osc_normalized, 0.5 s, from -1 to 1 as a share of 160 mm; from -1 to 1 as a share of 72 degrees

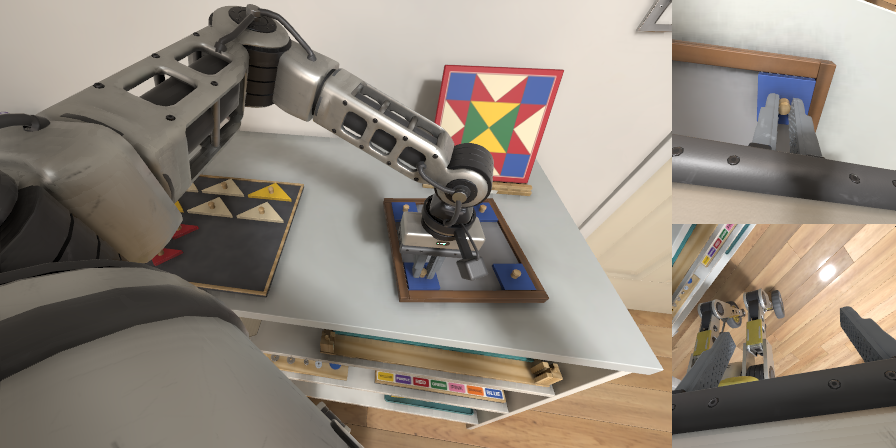R 274 -296 1059, 0 0 -100, 0 -100 0, 110. L 409 100 839, 0 0 -100, -55 84 0, 12. Base. Head 39 47. Camera 102 50 1254, 53 43 -74, 63 -78 0

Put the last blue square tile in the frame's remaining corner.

[0.000, 0.000, 0.000, 0.000, 0.000, 0.000, -1.00, -0.003, 0.001, -0.021, -0.001, -0.002, -0.002, 0.46, 0.000, 0.000, 0.000, 0.000, 0.000]
